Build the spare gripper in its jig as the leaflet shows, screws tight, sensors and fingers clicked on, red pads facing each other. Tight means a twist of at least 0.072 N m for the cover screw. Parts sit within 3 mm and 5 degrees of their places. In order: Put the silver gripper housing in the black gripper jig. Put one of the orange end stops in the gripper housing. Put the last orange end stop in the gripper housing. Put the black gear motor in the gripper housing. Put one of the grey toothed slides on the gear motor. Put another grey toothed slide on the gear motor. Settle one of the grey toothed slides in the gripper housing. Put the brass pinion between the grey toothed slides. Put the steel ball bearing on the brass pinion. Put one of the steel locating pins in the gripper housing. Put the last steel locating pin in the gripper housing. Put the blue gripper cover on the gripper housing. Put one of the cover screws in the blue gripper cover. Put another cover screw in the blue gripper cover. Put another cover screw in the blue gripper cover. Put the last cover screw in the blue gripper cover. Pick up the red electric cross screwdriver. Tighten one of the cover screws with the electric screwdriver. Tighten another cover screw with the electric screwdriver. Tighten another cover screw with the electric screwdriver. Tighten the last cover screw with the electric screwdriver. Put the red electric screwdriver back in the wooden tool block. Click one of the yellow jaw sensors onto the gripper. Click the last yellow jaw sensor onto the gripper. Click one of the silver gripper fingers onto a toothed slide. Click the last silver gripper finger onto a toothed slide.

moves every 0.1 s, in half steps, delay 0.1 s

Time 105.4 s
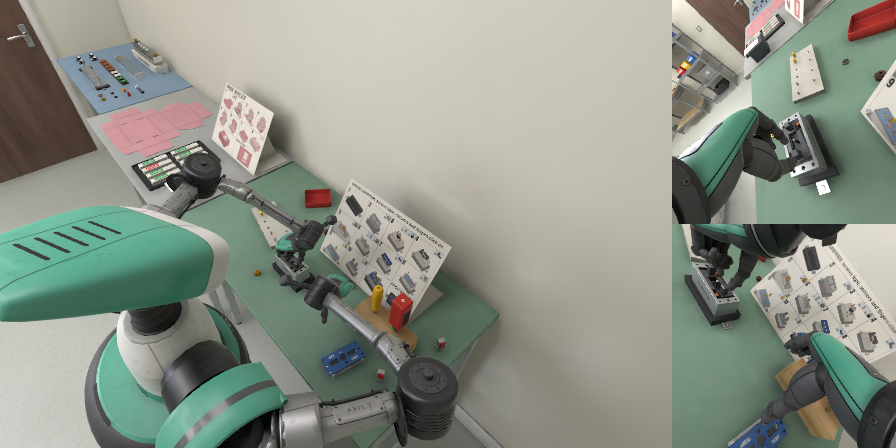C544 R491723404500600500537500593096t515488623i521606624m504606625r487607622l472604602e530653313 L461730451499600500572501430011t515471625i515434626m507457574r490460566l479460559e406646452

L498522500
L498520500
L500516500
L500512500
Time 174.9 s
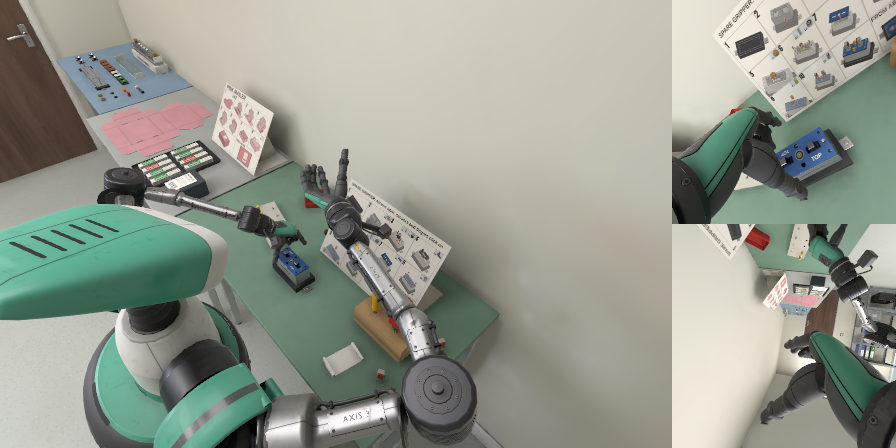C544 R494625436511449585439564546096t515488623i521606624m504606625r487607622l472604602e529629303 L457726457502600499423500436072t515512623i516395624m506456575r490460566l479461560e355652447

R570534509473544626500
R558552499473546622500e494488514
R546564490473548616500e494486512
R532570482475550610500e492486516
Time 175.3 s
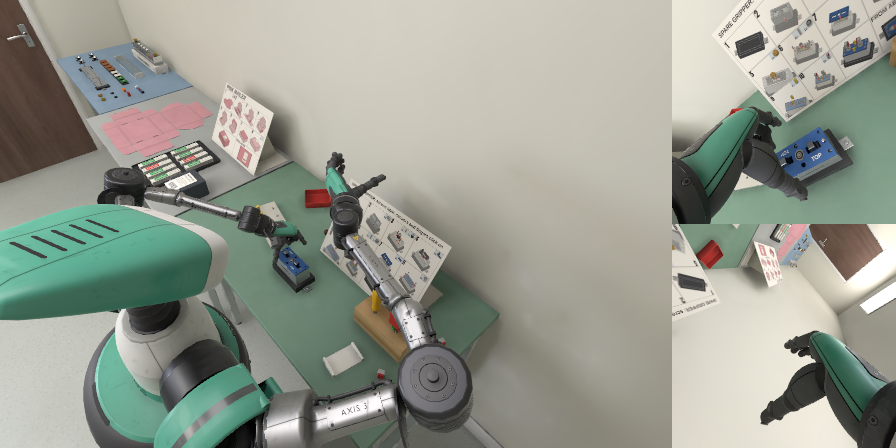C544 R512638436567514573427500568096t515488623i521606624m504606625r487607622l472604602e528626307 L457726457501600499423500436072t515512623i516395624m506456575r490460566l479461560e355652447

R516570480477552602500e492484518
R500564480477550592500e490482522
R484550484479544582500e486478526
R476542486481542574500e484476526
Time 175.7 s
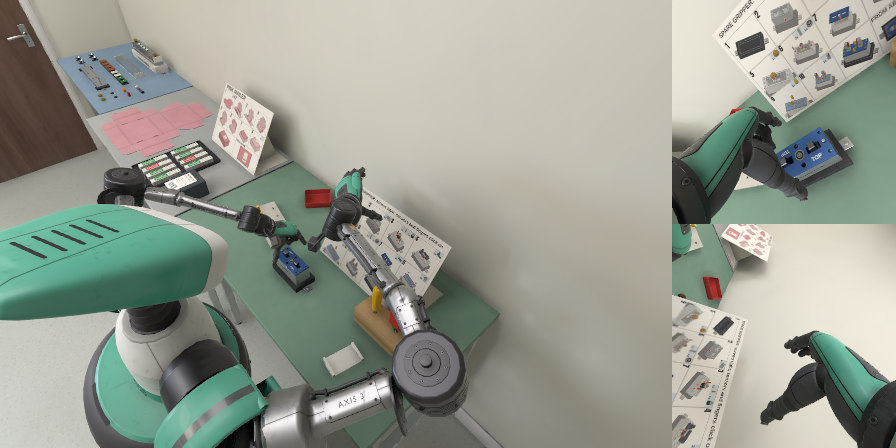C544 R513653432561565545462475589096t515488623i521606624m504606625r487607622l472604602e527623310 L457726457502600499423500436072t515512623i516395624m506456575r490460566l479461560e355652447

R470536486483542568500e484478526
R468528484483542560500e486480524
R468524482483538552500e486482522
R468518482484534544500e486482518
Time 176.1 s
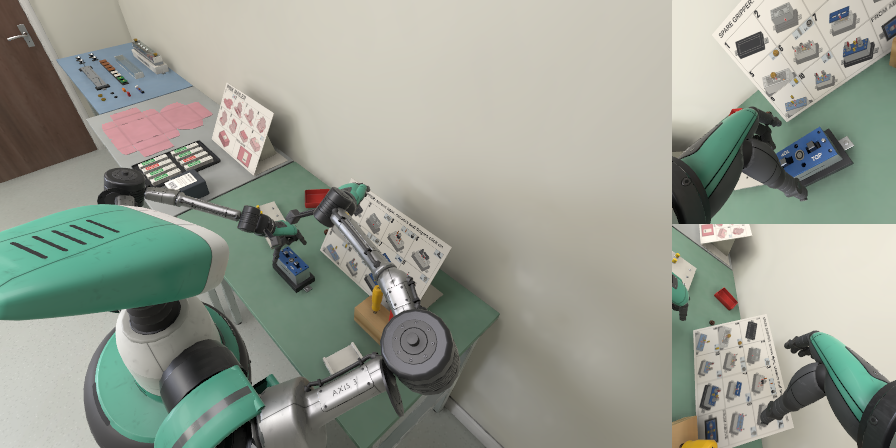C544 R506661427532593519504479598096t515488623i521606624m504606625r487607622l472604602e524619315 L457726457502600499423500436072t515512623i516395624m506456575r490460566l479461560e355652447

R470516484484530538500e488486516
R474510486486526532500e490490514
R478506488490522524500e490488510
R482504490492518518500e492492508
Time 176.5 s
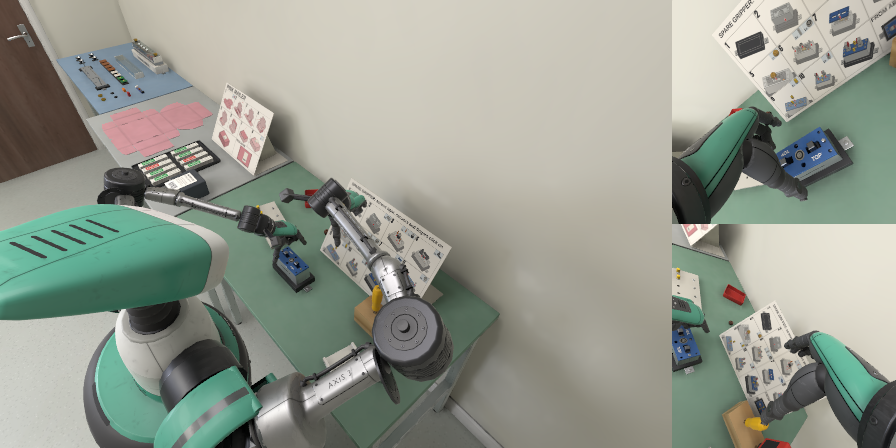C544 R499665424508600504529493596096t515488623i521606624m504606625r487607622l472604602e521616318 L457726457502600499423500436072t515512623i516395624m506456575r490460566l479461560e355652447

R486502494494512512500e494496510
R492502496496506508500e498498504
hold
hold
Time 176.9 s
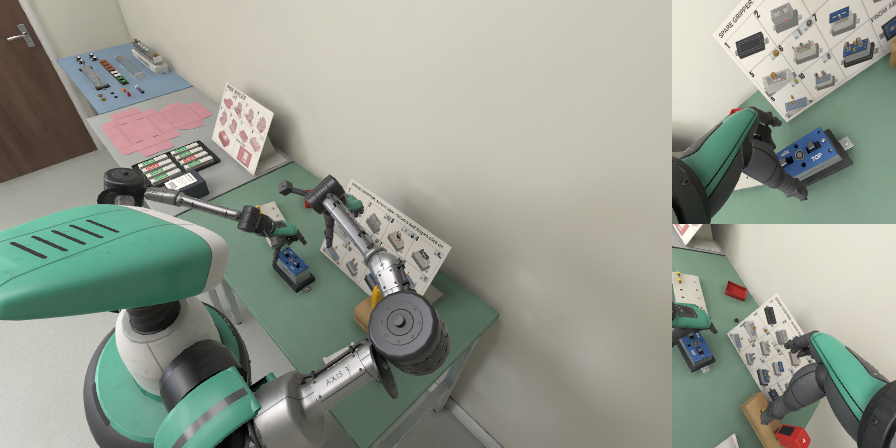C544 R496665422500600500537500593096t515488623i521606624m504606625r487607622l472604602e520615320 L457726457502600499423500436072t515512623i516395624m506456575r490460566l479461560e355652447

hold
L498498508500502500500t500491501i499504501
L496498518500504500500t500485501i499510501
L494500528500506500500t500485499i499511501
L494500532500508500500t500488494i500512496
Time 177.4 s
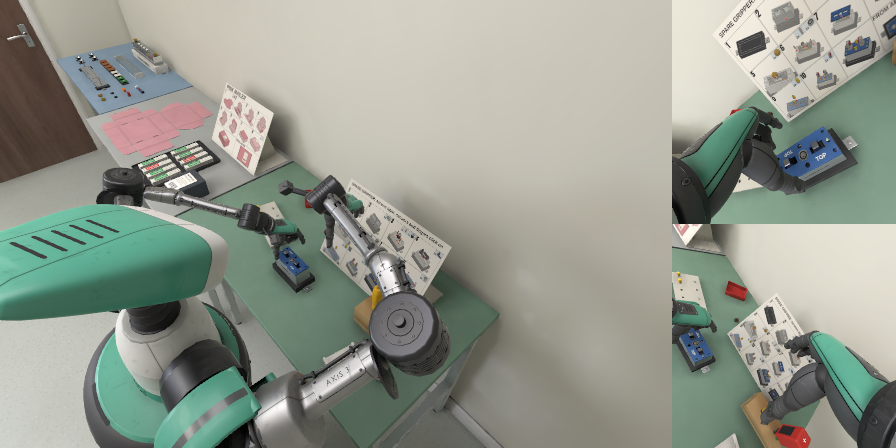C544 R496665422500600500537500593096t515488623i521606624m504606625r487607622l472604602e520615320 L456726460501600498422500438057t515501624i515402625m506456575r490460566l479461560e355652447

L492498538502510500500t500489487i500513489
L490498544502512500500t501489484i501513483
L489500552500514500500t501490488i501511486
L489500558500516500500t501488494i501510493
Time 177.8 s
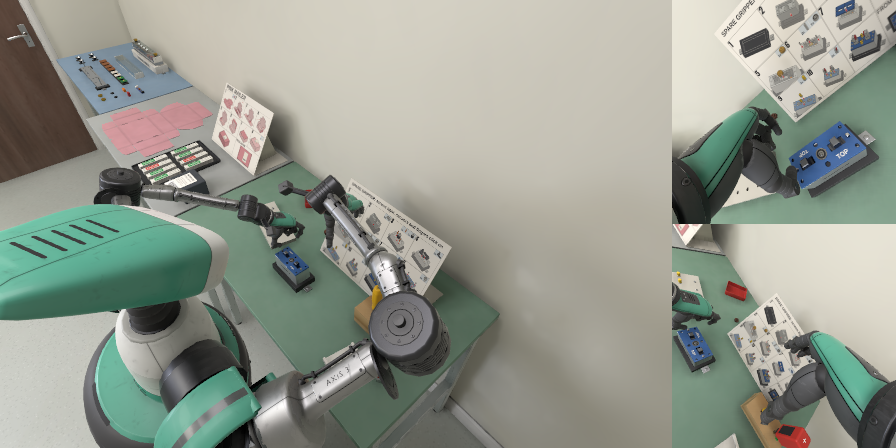C544 R496665422500600500537500593096t515488623i521606624m504606625r487607622l472604602e520615320 L455726470501600499416500446030t516484608i516422609m506456575r490460566l479461560e353651446

L489500562500516500500t501490498i502511498
L487500562502516500500t501489499i501512500
L487504562502518500500t501493500i501507500
L489510562502518500500i500505500
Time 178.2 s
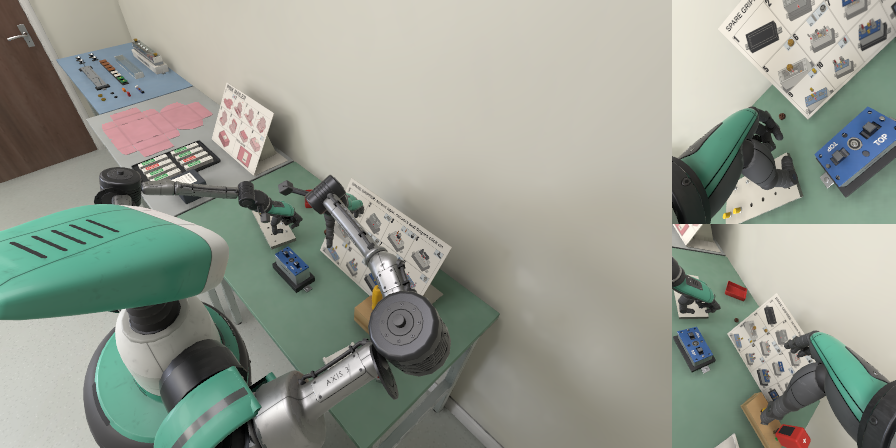C544 R496665422500600500537500593096t515488623i521606624m504606625r487607622l472604602e520615320 L452727484501600499410501457011t517472606i517435608m506457574r490460566l479461560e354651446

L489518558502518500500t500497500i500503500
L489526554502518500500t499505499i500502499l500500499
L488534550502518500500t500500498i501507498m500500498r500499498l500500498
L490538542500516500500t500498500i500501500m500499500r500500501l500500499
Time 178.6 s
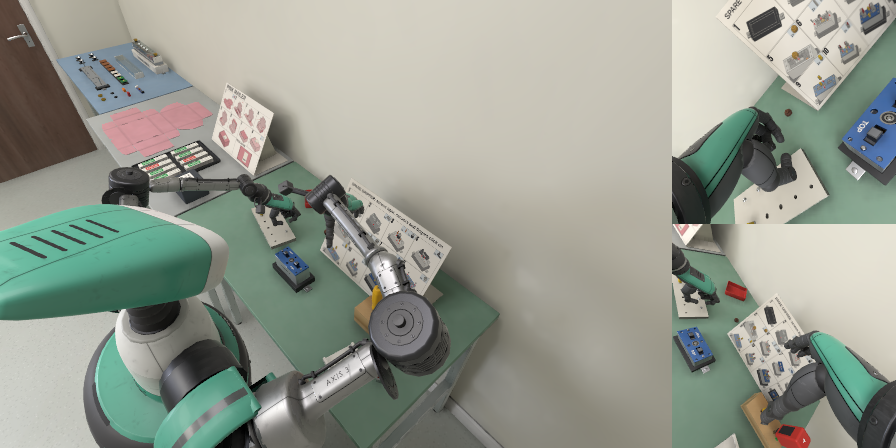C544 R496665422500600500537500593096t515488623i521606624m504606625r487607622l472604602e520615320 L450731494501600500405501467010t517472606i518437607m506457574r490460566l479461559e358653448

L492536536500514500500t500497500i500502500m500500499r499500500
L494536530502512500500t500500501i499498501m500500501r500500501l500500501
L494534526502512500500t500499501
L494530524502510500500e528514508
